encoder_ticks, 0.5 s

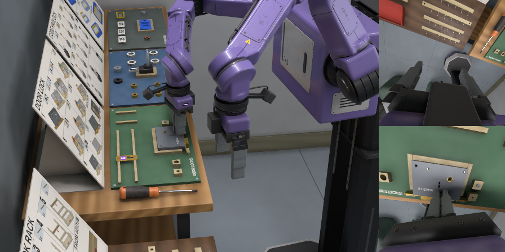R joints 91 40 76 112 -66 -93 -89, 434 -106 33, 0 0 -100, 17 -99 0, 8. L joints 158 -15 -34 107 48 -77 -19, 446 381 243, 0 0 -100, 0 -100 0, 94. Torso joints 748. Base. Camera 818 1435 993, -22 -83 -51, -96 27 -1
3088,2501,2917,3328,1299,989,1033,8,3847,1875,1664,3260,2599,1175,1832,94,748,0,0,2048

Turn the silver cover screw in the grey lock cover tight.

3187,2478,2811,3331,1313,1082,1861,0,3847,1875,1664,3259,2599,1174,1834,94,748,0,0,2048
